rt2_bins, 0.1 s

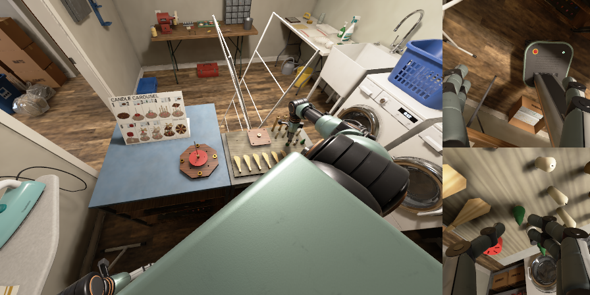R 295 -712 895, -16 -9 -98, 50 -87 0, 31, tips 0 -24 146, 12 24 146, -12 24 146. L 225 255 924, 1 4 -100, -3 -100 -4, 126, tips 0 75 145, 12 -74 147, -12 -74 147. Base. Camera 108 -46 1597, 45 -35 -82, -61 -79 0

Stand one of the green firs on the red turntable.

0 128 128 128 128 128 128 192 128 128 128 128 128 128 128 128 128 128 128 128 128 128 128 0 128 128 128 128 128 128 128 128 128 128 128 128
